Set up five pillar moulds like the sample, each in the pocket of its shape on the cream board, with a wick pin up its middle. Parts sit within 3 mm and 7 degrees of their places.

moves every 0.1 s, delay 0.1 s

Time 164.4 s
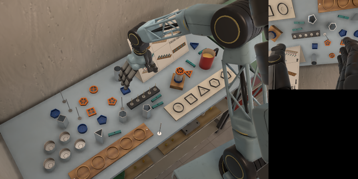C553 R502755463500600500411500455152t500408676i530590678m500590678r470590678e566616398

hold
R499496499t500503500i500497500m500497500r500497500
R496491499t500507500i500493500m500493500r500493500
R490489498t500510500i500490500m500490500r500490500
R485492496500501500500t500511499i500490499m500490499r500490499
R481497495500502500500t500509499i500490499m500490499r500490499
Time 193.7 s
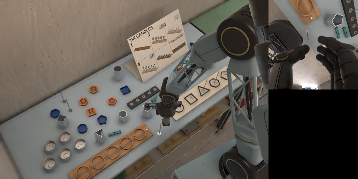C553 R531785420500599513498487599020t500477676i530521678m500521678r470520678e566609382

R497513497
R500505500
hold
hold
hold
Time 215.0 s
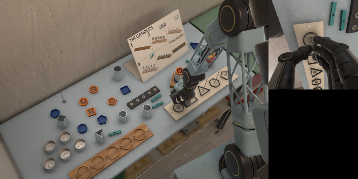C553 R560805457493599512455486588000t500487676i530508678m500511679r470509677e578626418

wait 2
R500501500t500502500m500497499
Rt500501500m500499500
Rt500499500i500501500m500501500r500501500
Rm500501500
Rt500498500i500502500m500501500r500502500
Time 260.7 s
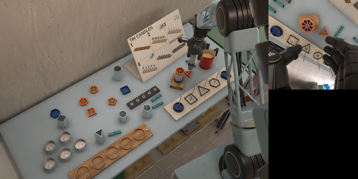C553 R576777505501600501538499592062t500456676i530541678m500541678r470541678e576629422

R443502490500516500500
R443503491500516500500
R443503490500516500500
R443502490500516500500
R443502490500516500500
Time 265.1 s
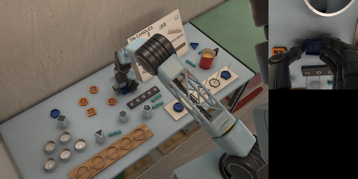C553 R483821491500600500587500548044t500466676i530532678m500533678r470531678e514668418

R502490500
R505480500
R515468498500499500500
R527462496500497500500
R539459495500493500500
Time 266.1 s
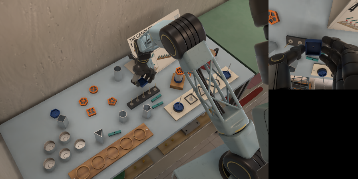C553 R510795486500600500569500573044t500466676i530532678m500533678r470531678e533642413

R549481494499468500500
R547482493499468500500
R545483493500468499500
R545484494500468499500
R546485494499468500500
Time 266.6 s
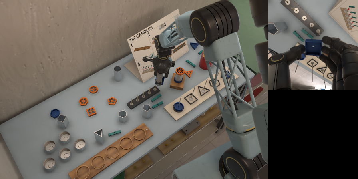C553 R534786483500600501519499598044t500466676i530532678m500533678r470531678e555629413

R547485494499469500500
R550485494499469500500
R552485493499469500500
R555485492499470500500
R557487492500474500500
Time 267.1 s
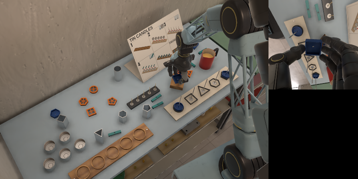C553 R559778479499600500465500594044t500466676i530532678m500533678r470531678e576620410

R557492492500480499500
R553498493500486499500
R537507495
R521514497499498500500
R507512499
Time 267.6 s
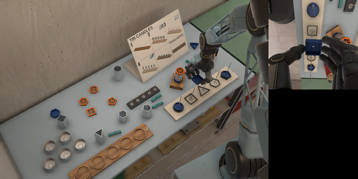C553 R584778475500600500441500581044t500466676i530532678m500533678r470531678e593617407

hold
hold
R500499499
hold
R498502498
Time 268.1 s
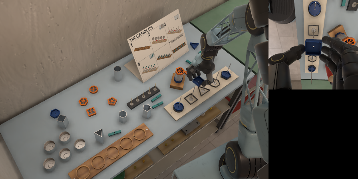C553 R584779475500600500441500581044t500466676i530532678m500533678r470531678e593617408

R494505494501500500500
R490510492
R490514492
R494515495500499501500
R498513497
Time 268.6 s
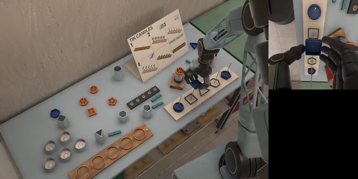C553 R580784472500600501441500581044t500466676i530532678m500533678r470531678e591618409

R500510499
R500509499
R499514500
R500523500
R500531501
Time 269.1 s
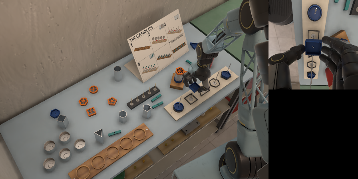C553 R580790472499600500441499580044t500466676i530532678m500533678r470531678e591621414

R500536500
R500538500
R500539500
R500535501
R500528500
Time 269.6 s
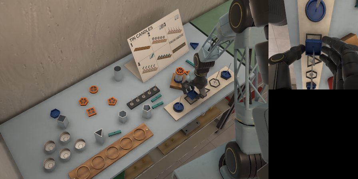C553 R580809472499600500441499580044t500466676i530532678m500533678r470531678e589632427

R500517500
R500508499
hold
hold
hold
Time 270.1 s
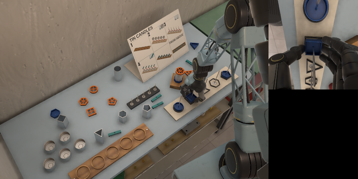C553 R580815472499600500441499580044t500466676i530532678m500533678r470531678e588638433

R500502500
R499504500
R499505500
R500505500
hold
hold
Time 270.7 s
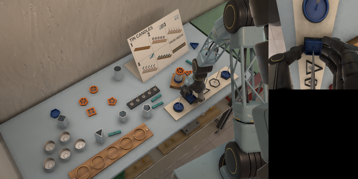C553 R580817472499600500441499580044t500466676i530532678m500533678r470531678e588639434

hold
Rt500502500m500497500
Rt500501500m500499500
Rt500499500i500501500m500501500r500501500
hold
Rt500499500i500502500m500501500r500502500
Rt500499500i500502500m500501500r500502500
Rt500496500i500504500m500503500r500504500
Rt500495500i500505500m500505500r500506500
Rm500503500
Rr500503500
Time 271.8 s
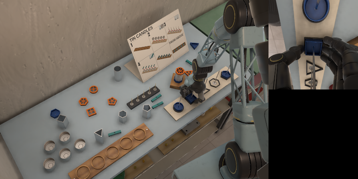C553 R580817472499600500441499580051t500462676i530536678m500537678r470535678e588639434

hold
hold
R500492499t500498500i500501500m500501500r500502500
R499481499t500497500i500502500m500502500
R495467497r500502500
R490458494m500502500
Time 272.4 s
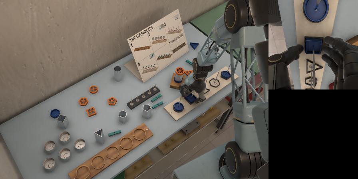C553 R580814472499600501441499580056t500459676i530539678m500539678r470539678e588637432

R482454489i500501500
R475455484
R466462480500499500500
R459470478500498499500
R454480476499497499500
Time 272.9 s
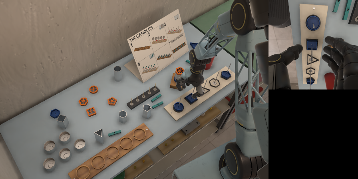C553 R570793466499600501440498580059t500458676i530540678m500540678r470540678e584622414

R451486477499496500500
R449492478499496500500
R448496480499496500500
R446500482499496500500
R446503483500496500500
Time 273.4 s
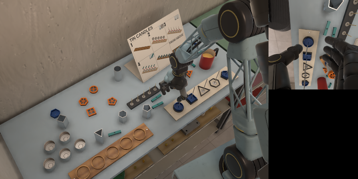C553 R545786455500600501436499576059t500457676i530540678m500540678r470540678e571617403

R446507486500497500500
R447512487500497500500
R453520491
R462527493
R476527497
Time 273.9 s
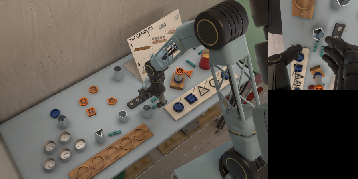C553 R519791448501600500432500573059t500457676i530540678m500540678r470540678e555622403

R490523498
R498513500
R501505500
hold
hold
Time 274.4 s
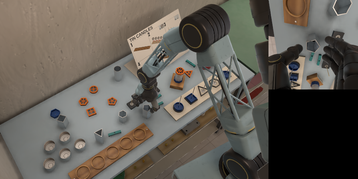C553 R512800448500600500431500573059t500457676i530540678m500540678r470540678e547629407

hold
R500506500t500502500i500498500m500498500r500498500
R500514500i500499500m500499500r500499500
R500521500t500505500i500498500m500497500r500497500
R501524501t500502500i500498500r500498500
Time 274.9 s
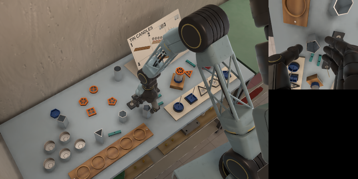C553 R512802448500600500431500573058t500458676i530539678m500539678r470539678e546630409

R501522500t500503500
R501518500t500499500
R500510500t500499500
R500504500t500499500
hold
